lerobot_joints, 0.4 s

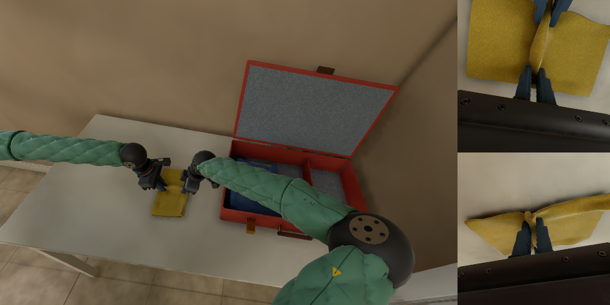R joints 105 36 -127 103 -64 46 -55, 744 -90 28, -10 36 -93, -97 -26 0, 10. L joints 74 37 -86 110 76 -66 -3, 722 -6 27, 10 -36 -93, -97 -25 0, 10. Torso joints 605. Base. Camera 357 -303 799, 64 10 -76, 30 -95 12
{"right_j1.pos": 105.1, "right_j2.pos": 35.5, "right_j3.pos": -126.7, "right_j4.pos": 103.5, "right_j5.pos": -63.6, "right_j6.pos": 45.8, "right_j7.pos": -54.7, "right_grip.pos": 9, "left_j1.pos": 73.5, "left_j2.pos": 36.6, "left_j3.pos": -86.2, "left_j4.pos": 109.6, "left_j5.pos": 76.0, "left_j6.pos": -66.4, "left_j7.pos": -3.0, "left_grip.pos": 9, "t1.pos": 605.1, "forward.pos": 0.0, "left.pos": 0.0, "turn_left.pos": 0.0}

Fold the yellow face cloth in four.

{"right_j1.pos": 107.3, "right_j2.pos": 36.2, "right_j3.pos": -125.0, "right_j4.pos": 104.2, "right_j5.pos": -62.4, "right_j6.pos": 48.5, "right_j7.pos": -53.9, "right_grip.pos": 6, "left_j1.pos": 75.7, "left_j2.pos": 36.9, "left_j3.pos": -84.5, "left_j4.pos": 110.3, "left_j5.pos": 78.8, "left_j6.pos": -69.2, "left_j7.pos": -2.8, "left_grip.pos": 6, "t1.pos": 605.5, "forward.pos": 0.0, "left.pos": 0.0, "turn_left.pos": 0.0}
